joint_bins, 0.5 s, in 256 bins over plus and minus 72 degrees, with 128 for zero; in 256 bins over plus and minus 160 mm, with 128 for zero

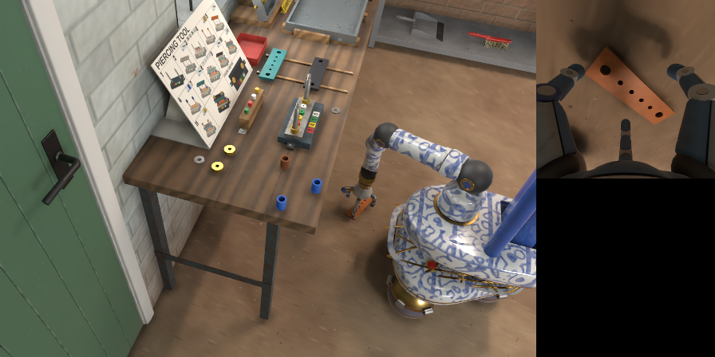R joints 26 92 -16 84 77 17 -3, 374 -261 37, 0 0 -100, -16 -99 0, 124, tips 0 -70 147, 61 35 147, -60 35 146. Torso joints 83. Base. Camera 474 1167 1745, 16 -64 -75, -96 -29 5

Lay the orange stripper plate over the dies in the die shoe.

127 128 128 130 133 128 146 223 128 128 128 128 128 128 128 128 128 128 128 128 128
